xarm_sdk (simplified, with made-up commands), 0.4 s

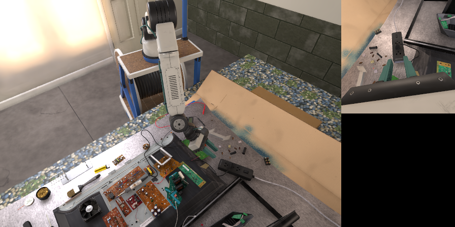R 978 -76 94, 59 50 -64, 67 -74 4, 29. Camera 1389 -451 930, -63 27 -73, 44 90 -5
arm.set_servo_cartesian([977.9, -76.0, 94.5, 176.6, -50.2, 44.6])
arm.set_gripper_position(226)

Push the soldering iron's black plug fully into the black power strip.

finish()
